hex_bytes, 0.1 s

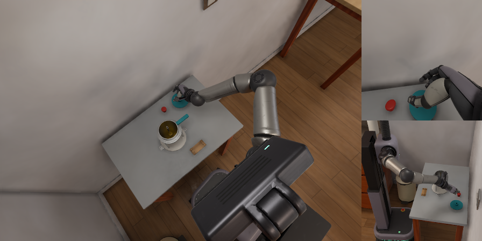R -146 972 504, -65 76 -4, -5 0 100, 27, tips 13 12 104, 12 66 106, 5 37 62, -9 34 55. Base. Camera 1113, -11 93 34, 99 11 0

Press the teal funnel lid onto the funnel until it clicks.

75E84B8357B981484DAB0800800800800800800800800800800800800800800800
